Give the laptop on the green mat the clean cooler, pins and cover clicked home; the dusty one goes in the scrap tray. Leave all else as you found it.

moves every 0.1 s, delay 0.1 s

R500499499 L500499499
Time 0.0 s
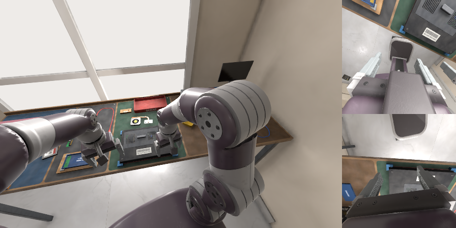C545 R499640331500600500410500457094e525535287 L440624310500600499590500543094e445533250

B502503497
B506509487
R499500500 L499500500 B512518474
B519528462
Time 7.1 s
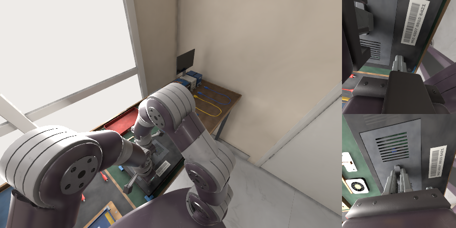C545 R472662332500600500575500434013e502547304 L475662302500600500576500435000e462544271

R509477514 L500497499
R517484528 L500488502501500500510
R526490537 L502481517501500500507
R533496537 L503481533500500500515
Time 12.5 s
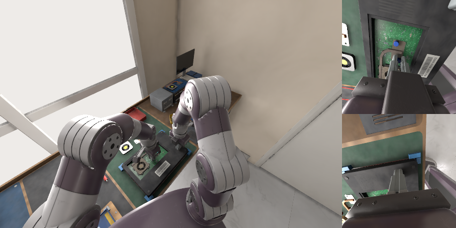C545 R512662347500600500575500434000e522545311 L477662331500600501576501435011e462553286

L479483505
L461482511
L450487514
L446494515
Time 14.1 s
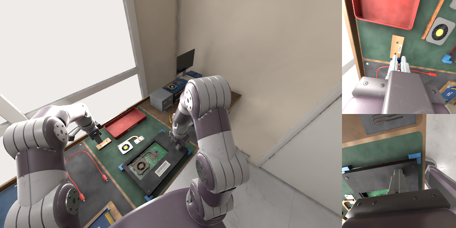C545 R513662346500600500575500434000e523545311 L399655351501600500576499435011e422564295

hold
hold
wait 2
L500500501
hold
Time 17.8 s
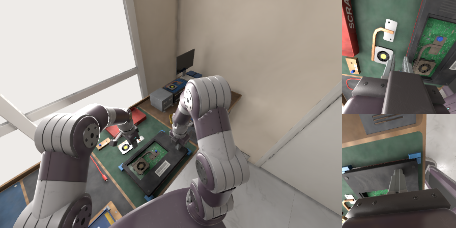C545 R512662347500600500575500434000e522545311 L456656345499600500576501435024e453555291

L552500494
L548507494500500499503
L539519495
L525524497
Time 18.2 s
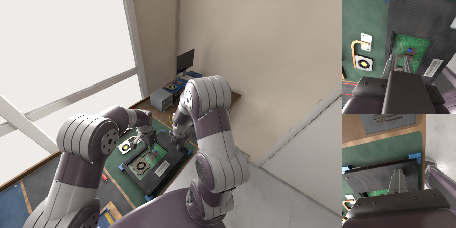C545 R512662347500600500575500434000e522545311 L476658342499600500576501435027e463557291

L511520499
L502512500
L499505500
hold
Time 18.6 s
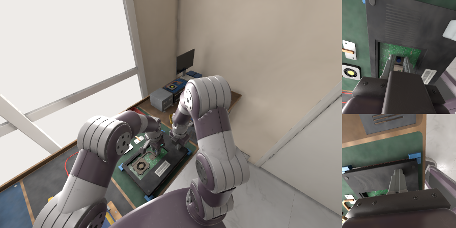C545 R512662347500600500575500434000e522545311 L481665342499600500576501435027e465561293

hold
L500500500500500500473
hold
hold
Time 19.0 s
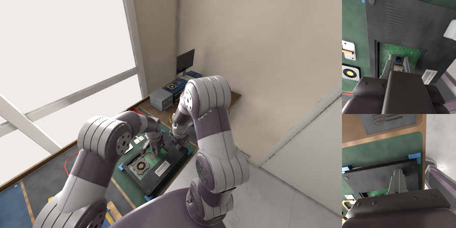C545 R512662347500600500575500434000e522545311 L481665342499600500576501435011e465561293

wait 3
L499495500
L499489500
L499484500
R499505499 L497484498
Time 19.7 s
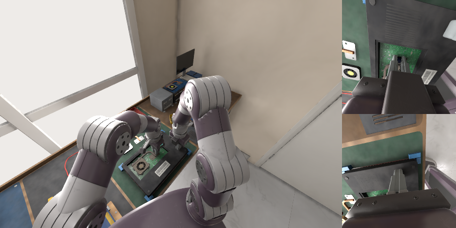C545 R512662347500600500575500434000e522545311 L481662341500600500576501435011e465559292

R499497499 L485479491
R496488498500500500510 L471473482
R482481491 L461476475
R466481482500500500516 L456485471
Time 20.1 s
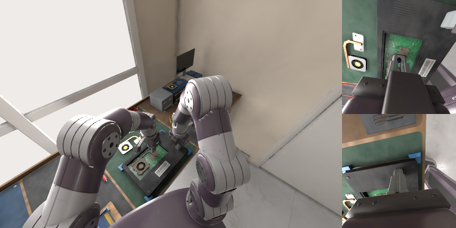C545 R511659346500600500575500434010e522543306 L473653336500600501576500435011e458550282

R456488477 L454494471
R453495477500500500517 L454498472
R452499477e489501495 L454500471e479486484
R452500476500500501518 L454500470
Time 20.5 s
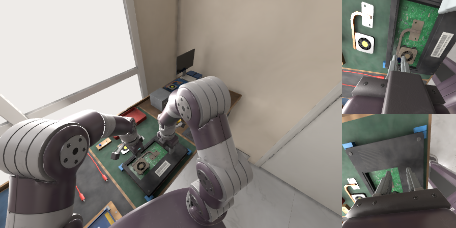C545 R491655336501600500575499434043e515542301 L452651324501600501576500435011e449544275

R451500476 L454500470
R452500476499500501517 L454500471
R452499476 L453500471
R455499477 L454500471
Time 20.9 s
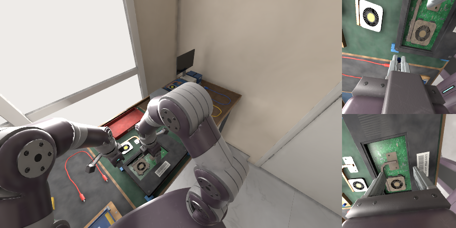C545 R473655328501600500575499434078e506544298 L436652313501600501576500435011e441541268

R471500485 L454500471
R489500494 L454500470
Re497497502 L454500471e490500492
Re498498502 L458500473e484499490
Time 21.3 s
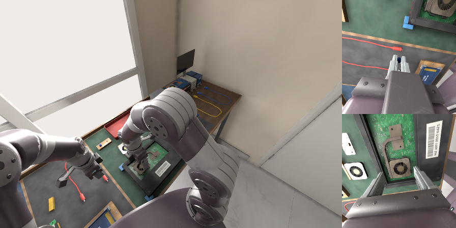C545 R464655323501600500575499434078e502545297 L417652302501600501576500435011e434539261

L472500482
L489500492
hold
hold
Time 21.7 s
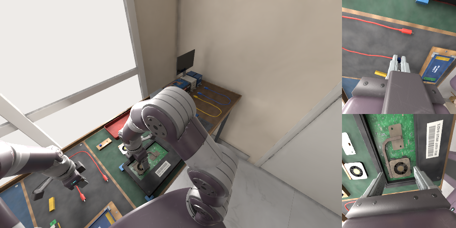C545 R464656323500600500575499434078e502545297 L408652296500600501576500435011e432540260

hold
hold
R500499499 L501499499
R501499499
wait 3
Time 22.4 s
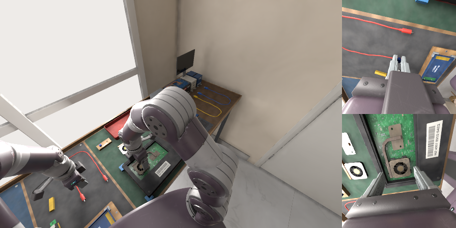C545 R464656323500600500575500434078e501545297 L408652296500600500576500435011e431539260

R500513499
R500526499
R500526500
R501517500
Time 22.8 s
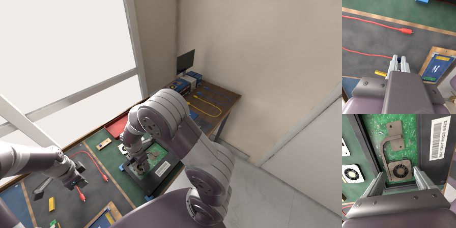C545 R463664323501600499575499434078e497549300 L408652296500600500576500435011e432539260

R501508500
R501502499
hold
hold
R501499499500500500460
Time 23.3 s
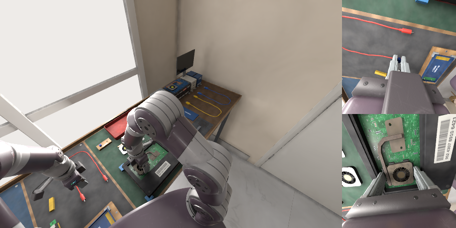C545 R463666323500600499575500434078e496550301 L408652296500600500576500435011e431540260

R501500499500500500460
R501500499500500500490
R501500499500500500490
R501497499500500500490
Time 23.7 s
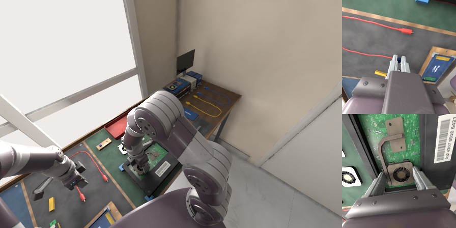C545 R463666323500600500575500434073e496550301 L408652296500600500576500435011e431540260

R501487500
R501477500
R501481499
R501491499
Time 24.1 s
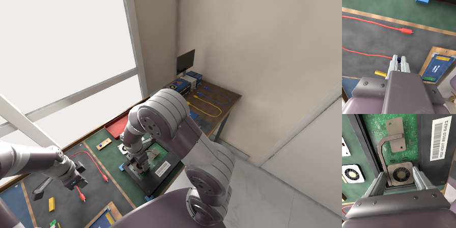C545 R463660323500600500575500434073e499547299 L408652296500600500576500435011e431539260

hold
hold
L501498499
R501496499e499496500 L501495499
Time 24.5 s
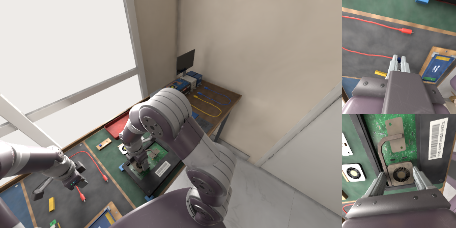C545 R463659323500600499575499434073e500547298 L408652296500600500576500435011e432539260

R501490499e499497500 L501490499e500491501
R501483499e500484500 L501484500e500485501
R501478499e498476501 L501478500e500479501
R501472500e498471501 L501472500e500473501
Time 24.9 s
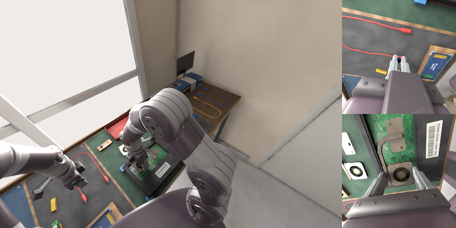C545 R463659323500600500575500434073e500546298 L408651296500600500576500435011e432539259

R501469500e502472499 L501469499e501472498
R501469499e503473498 L501469499e502474497
R501473499e501475499 L501473499e501476499
R501476499e500477500 L501475499e500477500
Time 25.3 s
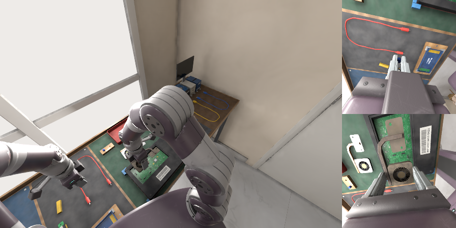C545 R463657323500600500575500434073e500545298 L408649296500600501576500435011e432538259

R501477500e500477500 L501477499e500477501
R501476499e500476500 L501476499e500477501
R501476499e500477500 L501476499e500477501
R501477499e499477500 L501477500e500478501
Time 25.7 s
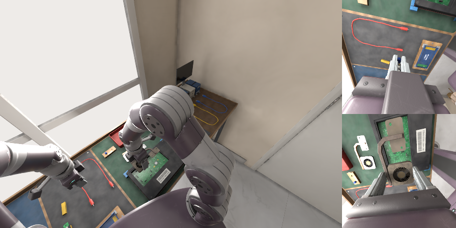C545 R463657323500600499575499434073e500545298 L408649296500600500576500435011e432538258

R501477500e500478500 L501477499e500478501
R501477500e500478500 L501477499e500478500
R501479499e499479501 L501480499e499479502
R500485499e496482502 L501485500e497482505
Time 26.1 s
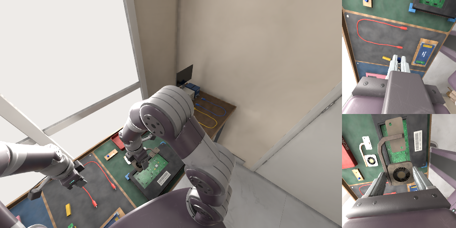C545 R463657323500600500575500434073e500545298 L408650296500600500576500435011e432538259

R501493499e497490502 L501492500e498490504
hold
hold
L501498499
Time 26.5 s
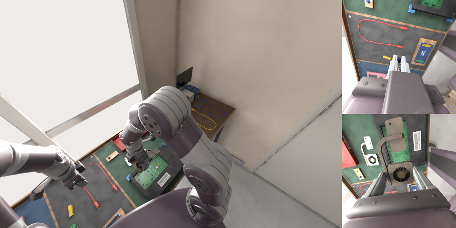C545 R464659323500600499575499434073e499546299 L408651296500600500576500435011e432539260

R501498499
R500498500
R495506513501501500500
R489517530501504500500
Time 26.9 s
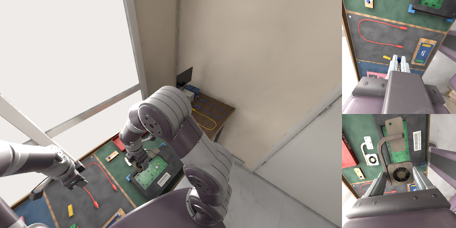C545 R462659325500600500575500434073e498547300 L408651296500600501576500435011e431539260

R484525542500506500500
R483527546500506501500
R483527546501506501500
R484526546502506501500
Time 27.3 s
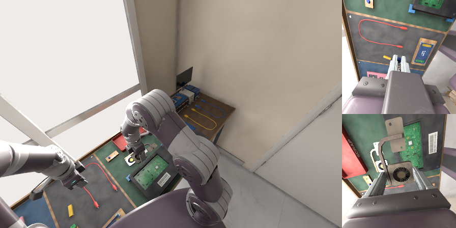C545 R456671342500600499569499428073e490559313 L408651296500600501576500435011e432538259

R484525545502507501500
R483526545502507501500
R483526546501506501500
R483527546501506500500
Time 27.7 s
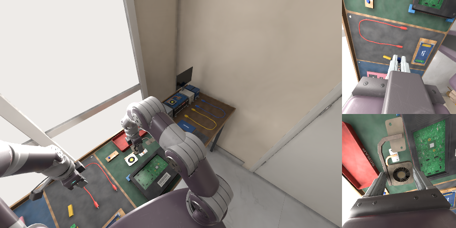C545 R448683364500600499561499421073e484576326 L408651295500600501576500435011e432538259

R483527546501506500500
R483526546502506501500
R488518532501505501500
R496508514
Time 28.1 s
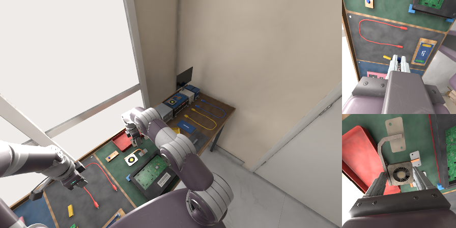C545 R442692378501600499556499417073e481597334 L408651295500600500576500435011e432538259

R500500503
R501498499501500501500
hold
hold
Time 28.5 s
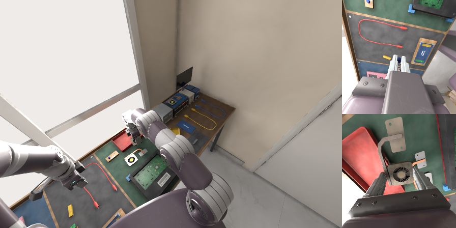C545 R442693379500600500555501417073e481597335 L408651295500600501576500435011e432538259

hold
B503495507
B510485522
B520473540
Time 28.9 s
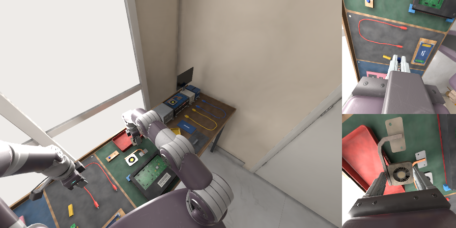C545 R442692380500600501555501417073e482598336 L408651296500600501576500435011e433538261

L503499503 B528464554
B531458562
B531458562
B528463555
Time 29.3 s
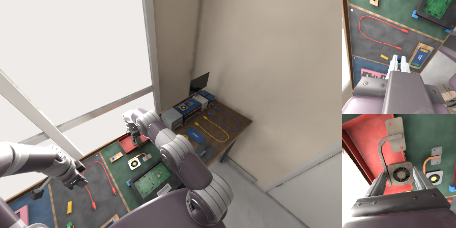C545 R442693379500600500555500417073e480598334 L408651295500600500576500435011e431538259

L499499496500500500500 B521473542
B511485523
hold
hold
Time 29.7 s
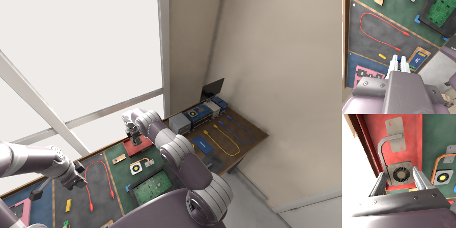C545 R442693378500600500555500417073e481597334 L408651294500600500576500435011e432538258

hold
hold
hold
hold
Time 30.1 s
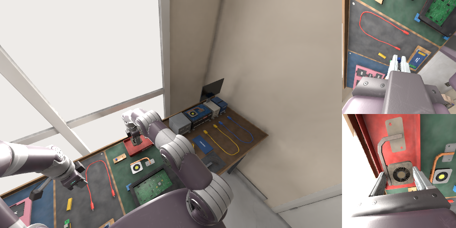C545 R442693379500600500555500417073e481598335 L408651295500600500576500435011e432538259

hold
hold
R499519499500501500500
R498538500
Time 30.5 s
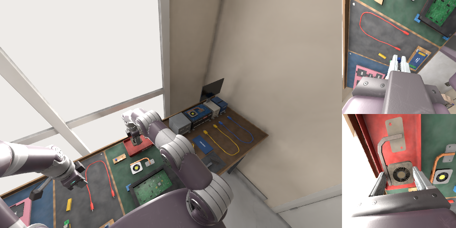C545 R442695380500600500555500416073e480600335 L408651295500600500576500435011e432538259

R499536500500501500500
R500520501
R500507500
hold
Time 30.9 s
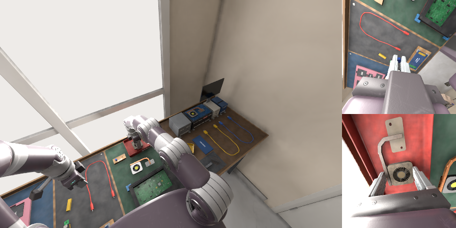C545 R441706379500600500554500416073e480610335 L408651295500600500576500435011e432538259

hold
hold
R501499499500500500510
R501499499500500500508
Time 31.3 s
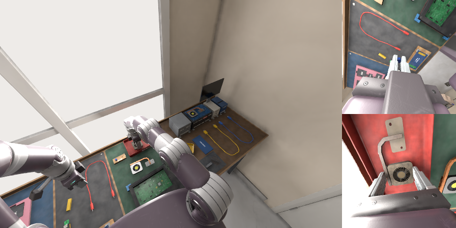C545 R441706379500600500554500416081e480610336 L408651295500600500576500435011e432538259

hold
hold
R501497499
R501484499
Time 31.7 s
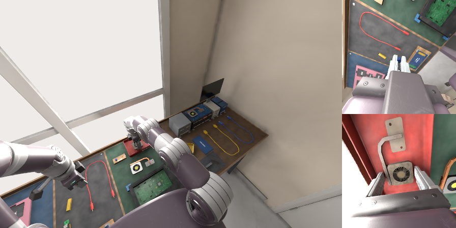C545 R441706379500600500554500416081e480610336 L408651295500600500576500435011e432538259

R502471496
R504468481500501500500
R507475463500502500503
R508485452500503500500
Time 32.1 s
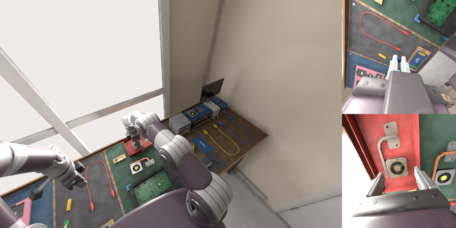C545 R443694370499600501552501415084e480593332 L408651295500600500576500435011e432538259

R508494448499503500500
R509499447499503500500
R509500448499503499500
R509499448499503499500
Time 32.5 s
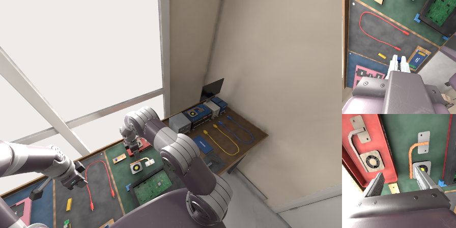C545 R446694349500600501548501413084e479581322 L408651295500600500576500435011e432538259

R508499451499503500503
R506499467
hold
hold
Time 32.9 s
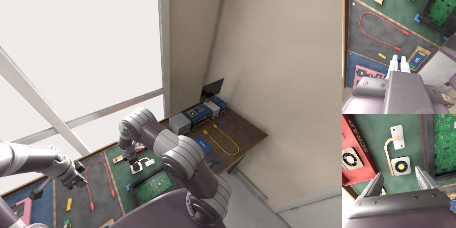C545 R447693338500600500547501412087e478576316 L408651296500600500576500435011e432538260

hold
R501500499
hold
hold
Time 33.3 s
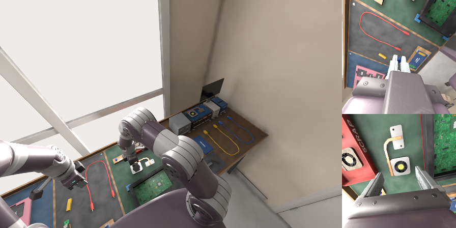C545 R447694338500600500547500412087e478576316 L408651295500600500576500435011e432538259

hold
hold
R501519500
R501537500
R501536500
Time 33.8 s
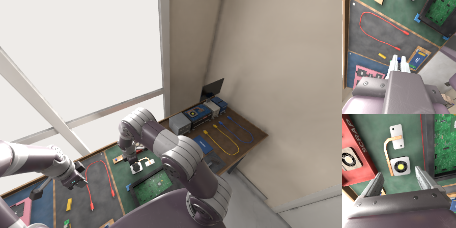C545 R447699338500600500547500412087e475583318 L408651296500600500576500435011e432538260

R501521500
R501509500
R501502499
hold
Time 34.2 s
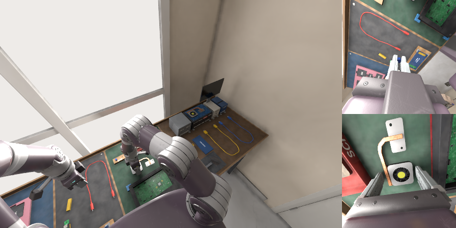C545 R447707338500600500547500412087e474588318 L408651295500600500576500435011e432538259

hold
R501499500500500500460
R501499500500500500460
R501499499500500500460
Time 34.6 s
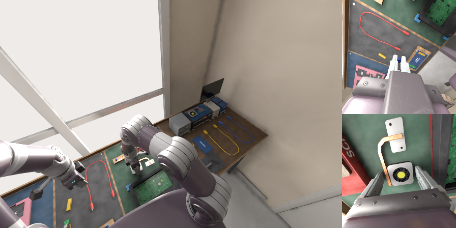C545 R447707338500600500547500412073e474587318 L408651295500600500576500435011e432538259

R501499499501500500490
R501496499501500500490
R501480500500500500490
R502465497
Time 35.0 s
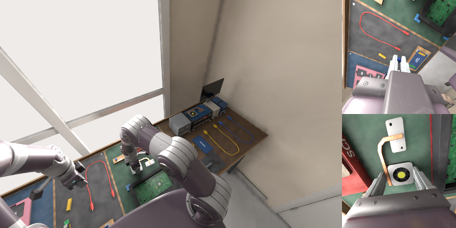C545 R448706338500600500547500412073e475585318 L408651295500600500576500435011e432538259

R510465482500499500500
R519476465500497500500
R524488455500495500500
R525496452499495499500
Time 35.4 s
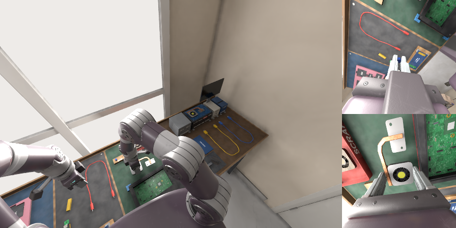C545 R452694329499600501549501413073e478572310 L408651295500600500576500435011e432538259

R526499451499495499500
R525500454499496500500
R516500471499497500500
R507499489
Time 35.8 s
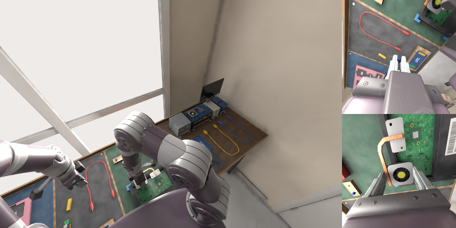C545 R462694310499600501554501416073e479568301 L408651296500600500576500435011e432539260

hold
hold
R507514488
R514527478
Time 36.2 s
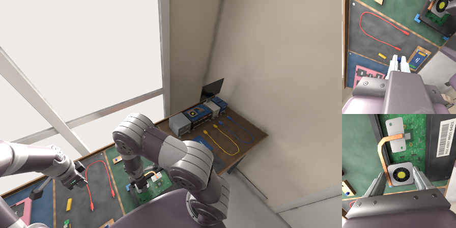C545 R462694309500600500555500417073e478570301 L408651296500600500576500435011e432539260

R512525482
R505516493e497515497 Le500499500
R501508499e501509499
R501505500e500506500
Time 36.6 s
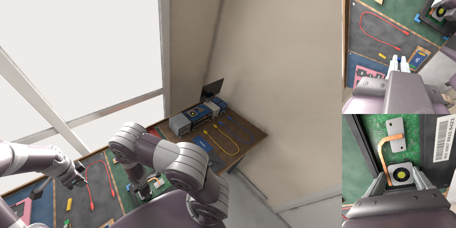C545 R466704303500600500555500416073e475577299 L408651296500600500576500435011e432538260

Re499502501
hold
hold
hold
R501501500500500500510e494500502 Le500501500
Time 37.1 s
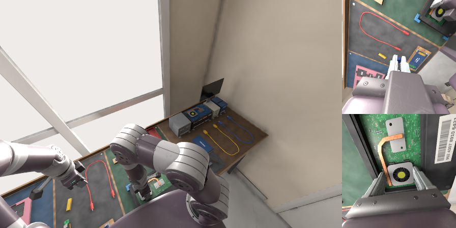C545 R466704303500600500555500417073e475577299 L408651296500600500576500435011e432538260

R501501500500500500505
hold
R500501500
R501494500 L512506502500501500500
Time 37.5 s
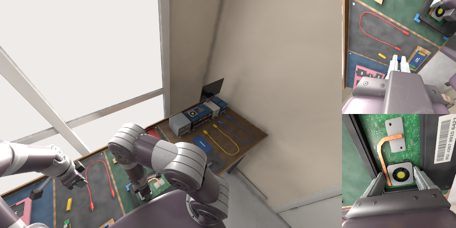C545 R466704303500600500555500417077e474577300 L408651296500600500576500435011e432538260

R501483500e501484499 L532517505500503500500e502502505
R511477506e507477506 L547526506500505500500e511508519
R529479516e517479519 L552528507500506500500e513510525
R542486527e524485531 L553528508501506499500e516513528
